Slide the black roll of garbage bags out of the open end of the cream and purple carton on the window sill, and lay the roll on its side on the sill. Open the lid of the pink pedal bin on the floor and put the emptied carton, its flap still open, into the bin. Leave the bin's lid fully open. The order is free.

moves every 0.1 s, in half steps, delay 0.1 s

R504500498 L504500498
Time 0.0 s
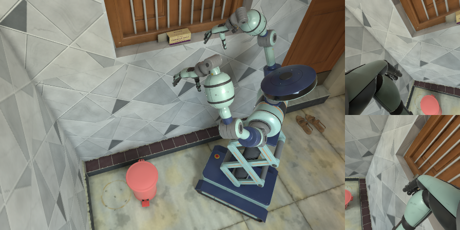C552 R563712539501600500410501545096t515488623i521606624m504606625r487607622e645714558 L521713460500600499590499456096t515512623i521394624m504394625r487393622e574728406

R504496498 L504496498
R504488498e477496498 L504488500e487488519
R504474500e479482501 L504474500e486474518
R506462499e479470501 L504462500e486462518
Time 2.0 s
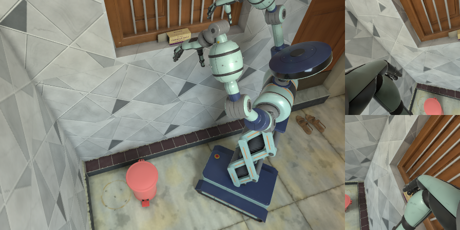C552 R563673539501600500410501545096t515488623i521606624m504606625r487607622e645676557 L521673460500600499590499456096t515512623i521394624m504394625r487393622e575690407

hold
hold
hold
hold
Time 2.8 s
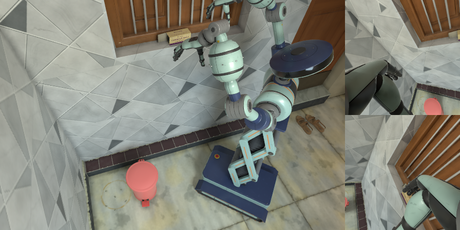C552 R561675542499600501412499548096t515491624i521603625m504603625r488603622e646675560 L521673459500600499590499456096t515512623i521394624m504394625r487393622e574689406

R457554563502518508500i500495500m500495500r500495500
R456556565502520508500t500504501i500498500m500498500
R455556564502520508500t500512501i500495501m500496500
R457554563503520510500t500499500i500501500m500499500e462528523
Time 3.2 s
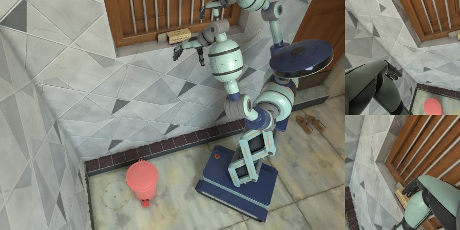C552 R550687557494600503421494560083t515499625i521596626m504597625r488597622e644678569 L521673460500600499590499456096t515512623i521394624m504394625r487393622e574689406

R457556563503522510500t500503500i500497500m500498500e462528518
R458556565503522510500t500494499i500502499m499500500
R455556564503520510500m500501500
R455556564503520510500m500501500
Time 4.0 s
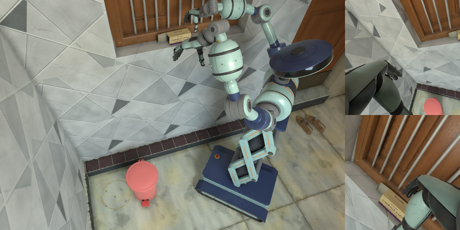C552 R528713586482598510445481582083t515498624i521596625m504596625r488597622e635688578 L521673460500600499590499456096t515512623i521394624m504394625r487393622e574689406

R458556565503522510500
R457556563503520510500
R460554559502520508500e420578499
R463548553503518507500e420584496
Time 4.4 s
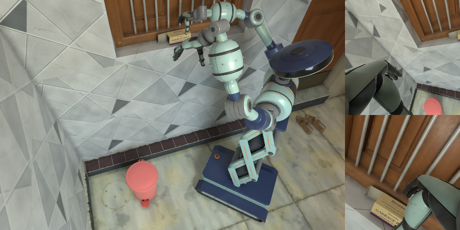C552 R517725601477596515460477589083t515498624i521596625m504596625r488597622e626696579 L521673460500600499590499456096t515512623i521394624m504394625r487393622e574689406

R475540541503514505500
R488524526503510505500
R498508510 L507498497
R506500499
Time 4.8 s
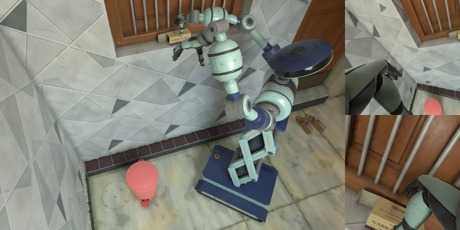C552 R511733610476595518470475592083t515498624i521596625m504596625r488597622e618705580 L521673460501600499590499456096t515512623i521394624m504394625r487393622e574689406

R509498496
hold
hold
hold
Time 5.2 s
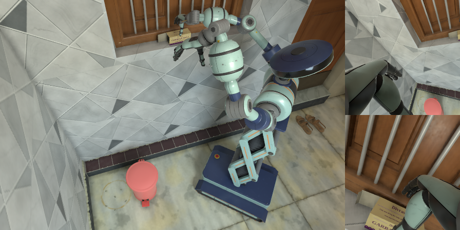C552 R511732610475595519470474592083t515498624i521596625m504596625r488597622e617705580 L521673459500600499590499456096t515512623i521394624m504394625r487393622e574689406

hold
hold
R509498496
hold
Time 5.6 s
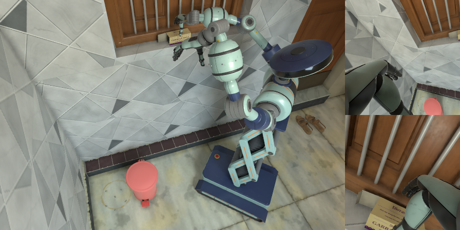C552 R511733610475595519470474592083t515498624i521596625m504596625r488597622e617705580 L521673460500600499590499456096t515512623i521394624m504394625r487393622e574689406

hold
hold
R502516504
R496532511
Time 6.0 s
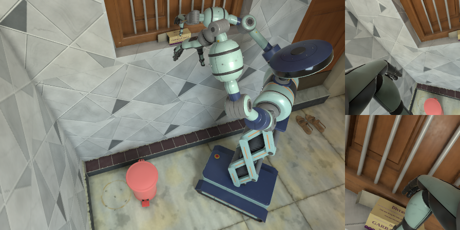C552 R511733610475595519470474592083t515498624i521596625m504596625r488597622e617705580 L521673460500600499590499456096t515512623i521394624m504394625r487393622e574689406

R493546517
R493554519498498501500
R497548512
R503538505
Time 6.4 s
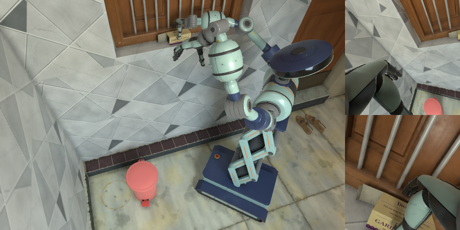C552 R508743614475595518469475592083t515498624i521596625m504596625r488597622e616710582 L521673460500600499590499456096t515512623i521394624m504394625r487393622e574689406

R505530502
R508528498t500502500i500497500m500498500r500498500
R508526494t500505500i500494500m500495500r500495500
R507522492i500494500m500495500r500495500
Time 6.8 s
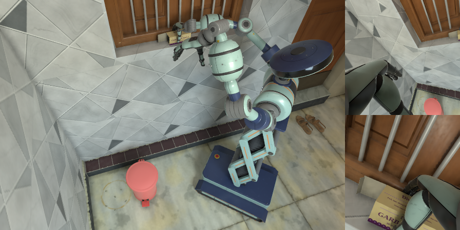C552 R508750614475595518469475592080t515499624i521594625m504595625r488595622e616713585 L521673460500600499590499456096t515512623i521394624m504394625r487393622e574689406

R507514492t500505500i500499500m500495500r500495500
R507508492t500504500m500495500r500495500
Rt500504500m500495500r500495500
R507500497t500504500m500495500r499500500
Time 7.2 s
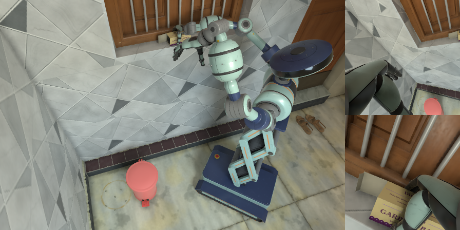C552 R508753613475595518469475592070t515505624i521592625m504588625r488589622e616713586 L521673460500600499590499456096t515512623i521394624m504394625r487393622e574689406

Rt500504500m500495500r500502500
Rt500499500i500498500m500499500r500499500
Rt500504500i500496501m500499500r500499500
Rt500509500i500494501m500498500
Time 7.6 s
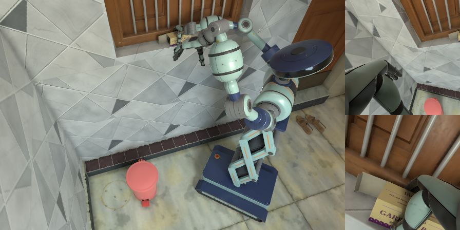C552 R508754613475595518469475592067t515506624i521591625m504586625r487588622e616713586 L521673460500600499590499456096t515512623i521394624m504394625r487393622e574689406

Rt500512500i500493501m500497500r500498500
R505494497i500495500
R506484499t500511499i500495499m500495499
R505474497t500511499
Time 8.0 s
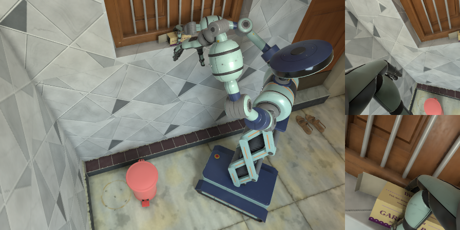C552 R508753613475595518469475592061t515509625i521586626m504585626r487587622e616713585 L521673460500600499590499456096t515512623i521394624m504394625r487393622e574689406

R507470497t500512499i500496500m500493499r500498500
R507474497i500495500m500492499
R507484497
Rt500512499i500496500
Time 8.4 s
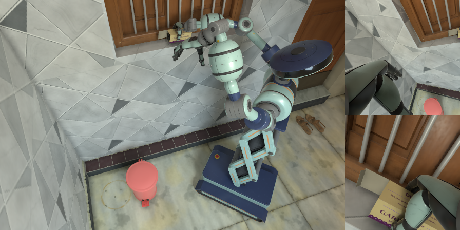C552 R508748614475595517469475592059t516510624i521584625m504584625r487587622e616712584 L521673460500600499590499456096t515512623i521394624m504394625r487393622e574689406

hold
hold
R515496499503500496500
R524494504503502492500
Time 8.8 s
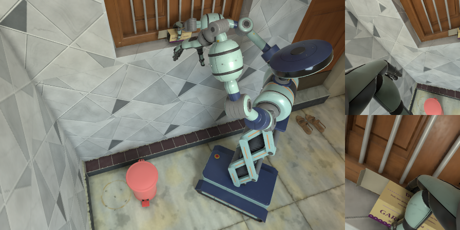C552 R508748614475595518469475592059t516510624i521584625m504584625r487586622e616712584 L521673460500600499590499456096t515512623i521394624m504394625r487393622e574689406

R537490509503504488500
R548486512503504483500t499511499i500497500m501494499r500498500
R554484516503504479500
R557486517502504477500
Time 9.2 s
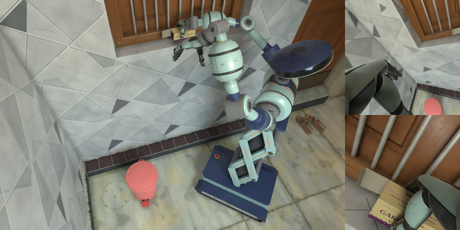C552 R516746616486597521469476592059t516510624i521584625m504584625r487586622e618710585 L521673460500600499590499456096t515512623i521394624m504394625r487393622e574689406

R556486515505504478500
R554486516505504478500
R555486518504504476500
R555484518505504478500
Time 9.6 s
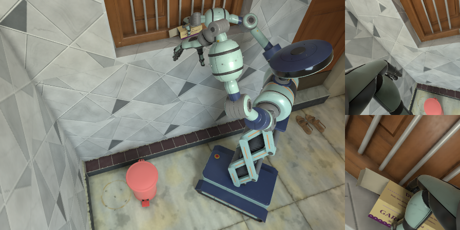C552 R528743621503597523468479592059t516510624i521584625m504584625r487586622e622707587 L521673460500600499590499456096t515512623i521394624m504394625r487393622e574689406

R552486515503504479500
R544486512504504480500
R530488508505504482500t498511499
R516490501504502485500
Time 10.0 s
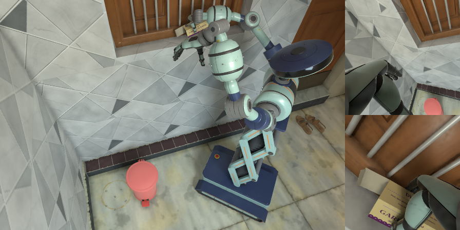C552 R538740625519595526467481593059t516510624i521584625m504584625r487586622e624704587 L521673460500600499590499456096t515512623i521394624m504394625r487393622e574689406

R505490496505500487500
R499490494505500487500
R500490496506500488500
R502492495505500491500e446542470
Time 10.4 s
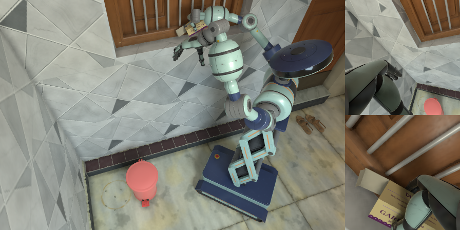C552 R538738625529591528466482592059t515510624i521584625m504584625r487586622e620705584 L521673460500600499590499456096t515512623i521394624m504394625r487393622e574689406

R505494496503500492500
R507498497
Rt500512499i500495500
hold
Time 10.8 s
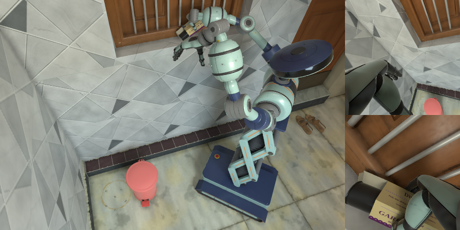C552 R537737624533590530465482592059t515510624i521584625m504584625r487586622e617707581 L521673460500600499590499456096t515512623i521394624m504394625r487393622e574689406

hold
hold
hold
hold
R513502498
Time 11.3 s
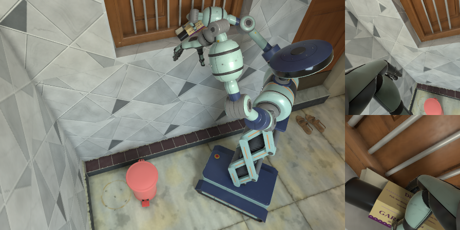C552 R537737624533590530465482592059t515510624i521584625m504584625r487586622e617707581 L521673460500600499590499456096t515512623i521394624m504394625r487393622e574689406

R518502500497500504500
R527504505495500507500
R535506508494500510500
R537508509494500510500
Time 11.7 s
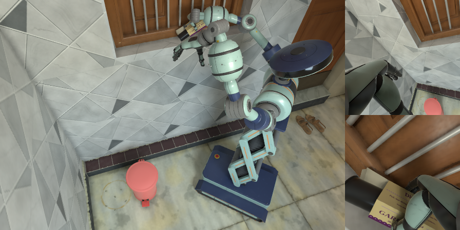C552 R539738625531591528465483592059t515510624i521584625m504584625r487586622e621706585 L521673459501600499590499456096t515512623i521394624m504394625r487393622e574689406

R537508509494500510500
R537508509494500512500
R537508509494502512500
R537506509494502512500
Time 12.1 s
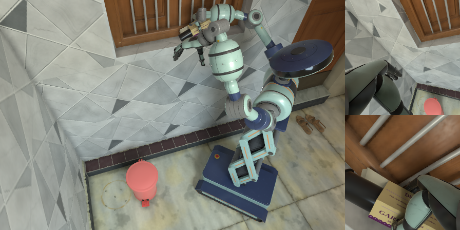C552 R546740627523594525466484593059t515510624i521584625m504584625r487586622e631704593 L521673460500600499590499456096t515512623i521394624m504394625r487393622e574689406

R537508509496500511500
R537508509496500511500
R537508509495500509500
R537508507495500509500
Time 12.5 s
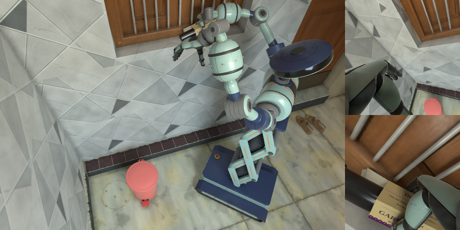C552 R553742630515596522468484593059t515510624i521584625m504584625r487586622e642704600 L521673460500600499590499456096t515512623i521394624m504394625r487393622e574689406

R537508507496500511500
R536508510496500511500
R536508510495500509500
R537508509495500509500
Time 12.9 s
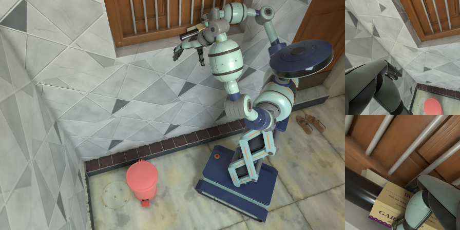C552 R560744632507598520469484594059t515510624i521584625m504584625r487586622e652706606 L521673460500600499590499456096t515512623i521394624m504394625r487393622e574689406

R537508507495500509500
R537508507495500509500
R537508509497500508500
R536506510497502508500
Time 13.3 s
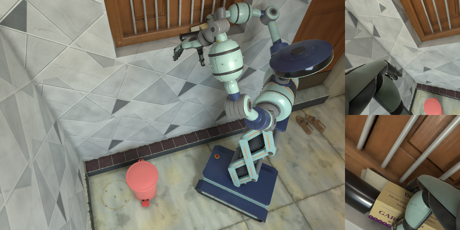C552 R567746634500599516470484594059t515510624i521584625m504584625r487586622e662709611 L521673460500600499590499456096t515512623i521394624m504394625r487393622e574689406

R536506510498500505500
R537504509498500505500
R540500510
R543496511499500503500
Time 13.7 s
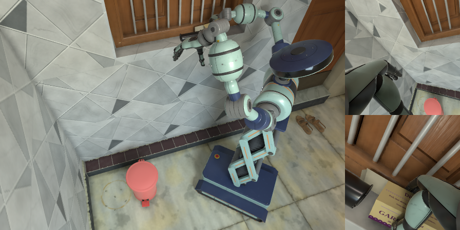C552 R574748637495599515471484594059t515510624i521584625m504584625r487586622e671713614 L521673460500600499590499456096t515512623i521394624m504394625r487393622e574689406

R545494511499500503500
R548494512497500504500
R545492511
R536492510499500503500
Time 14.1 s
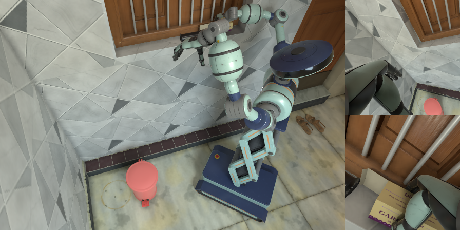C552 R583747640493599514472484595059t515510624i521584625m504584625r487586622e680718617 L521673460500600499590499456096t515512623i521394624m504394625r487393622e574689406

R522494505
R512496501
R505498497
hold
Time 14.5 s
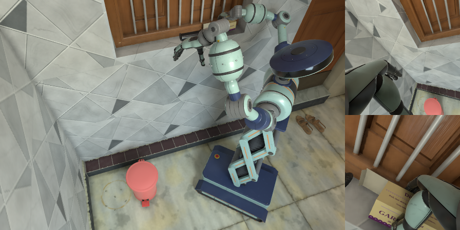C552 R588746641491599514472484595059t515510624i521584625m504584625r487586622e685721617 L521673460500600499590499456096t515512623i521394624m504394625r487393622e574689406

hold
hold
hold
R506498499
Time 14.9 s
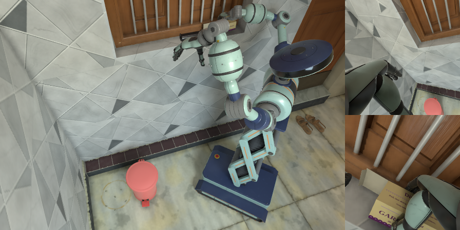C552 R588746641491599514472484595059t515510624i521584625m504584625r487586622e685721617 L521673460500600499590499456096t515512623i521394624m504394625r487393622e574689406

hold
R505496497
hold
hold
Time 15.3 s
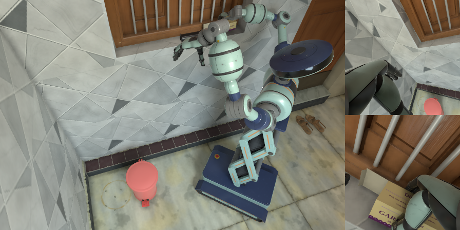C552 R589746641492599514472484595059t515510624i521584625m504584625r487586622e685721617 L521673460500600499590499456096t515512623i521394624m504394625r487393622e574689406

hold
R510498493498500501500
R518496482494500501500
R530494466487500500500t500513499e496490497 L505504496
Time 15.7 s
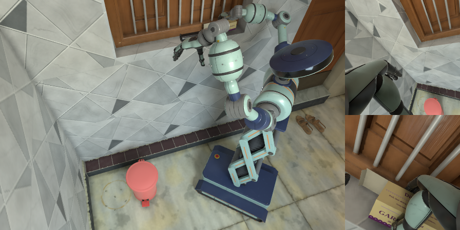C552 R589746641491599513472485595059t515510624i521584625m504584625r487586622e686721617 L521673460500600499590499456096t515512623i521394624m504394625r487393622e574689406

R537492447480498501500 L505510493e492504506
R536496427478494504500 L506528480e494516483
R529506413473490508500 L508550465500502500500
R510516404472484511500 L506572453
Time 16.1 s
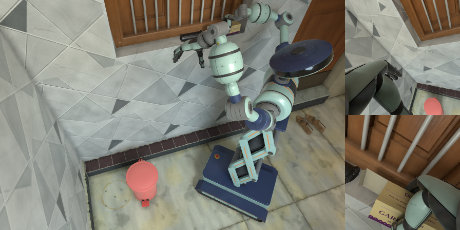C552 R595746630490599500470497595059t515510624i521584625m504584625r487586622e691723617 L521676458500600499590499456096t515512623i521394624m504394625r487393622e575690402

R485526405474480515500 L504586445499502503500
R465536413476480518500 L504592443499502503500
R449542422475478521500e471500505 L504592445
R439548434475478521500e465498506 L506592448501502502500
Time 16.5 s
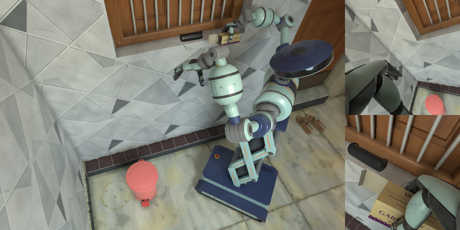C552 R592751609480596480457510590059t515510624i521584625m504584625r487586622e693727618 L522695447499600498589500454096t515512623i521394624m504394625r487393622e574705384

R434550441475478521500e455500508 L508592447499502503500
R429554445475478521500e447506510 L506592448502502504500
R425556450475480521500e440504509 L504592449502502504500
R425560454475480521500e433508508 L503596450502502504500
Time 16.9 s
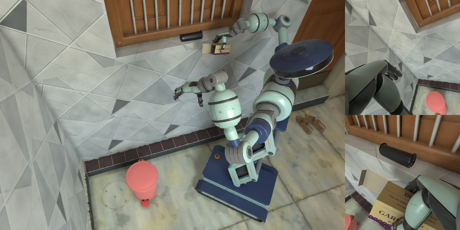C552 R577762595472586458441518578059t515510624i521584625m504584625r487586622e688729620 L523715435496600499588503453096t515512623i521394624m504394625r487393622e576724369

R426560456472482520500e428512508 L503596454502502504500
R429562459470484521500e423518506 L502596457504502503500
R433564461469486519500 L499596461504502503500
R436566460469488519500 L496598464506504504500
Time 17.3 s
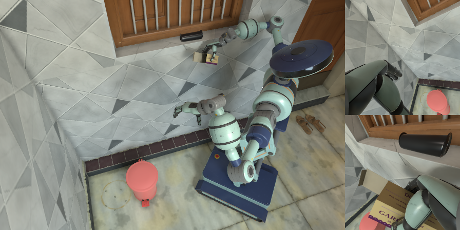C552 R560775584468571437427524564059t515510624i521584625m504584625r487586622e677732621 L522737425493600501587507452096t515512623i521394624m504394625r487393622e582746360

R442568457469490519500 L493600468506504504500
R448570452467492518500 L489602472508502503500e540562487
R455572448467494518500 L485600478508502503500e541548489
R465570446472500520500 L483592484508504503500
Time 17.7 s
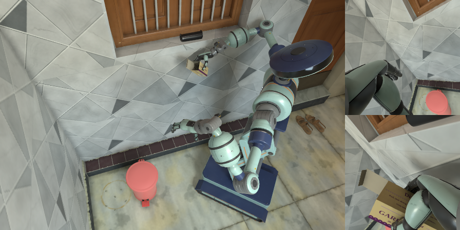C552 R546789574467549419419528551059t515510624i521584625m504584625r487586622e664741622 L520760419490599506586511451096t515512623i521394624m504394625r487393622e592766356

R472566447474504519500 L481586489508504503500
R477568438475506521500 L476588492510504502500
R482576426475510523500e449624473 L471594494509506500500
R483578419477514526500e449632462 L465598497509506500500
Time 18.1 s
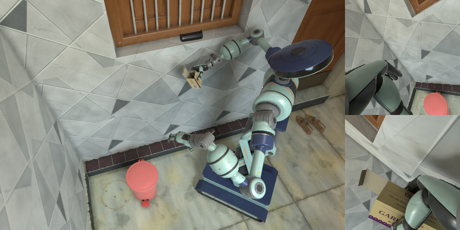C552 R539803563461525411415526545059t515510624i521584625m504584625r487586622e654757621 L515780416489599513585516449096t515512623i521394624m504394625r487393622e601777355

R484580421482516527500e446622453 L462598500509508500500
R483578417486518527500 L459596502506508499500
R480576416488518526500 L456594501504510498500
R476570418490518525500 L453592500501512497500e435448507
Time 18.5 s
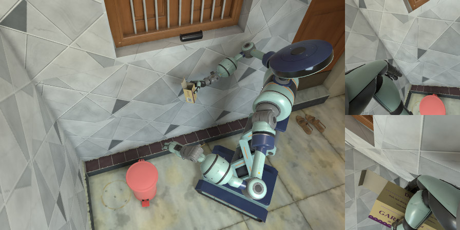C552 R533820547449504414416517551059t515510624i521584625m504584625r487586622e644781612 L506803417491598519582518445096t515512623i521394624m504394625r487393622e602779356

R474566422492518521500 L454588497497514499500e418426510
R480550439495514518500 L464574490491514500500e420424514
R489530463496510511500 L477554484489512501500e422416517
R494514478498506505500 L484534481489512501500e424398521
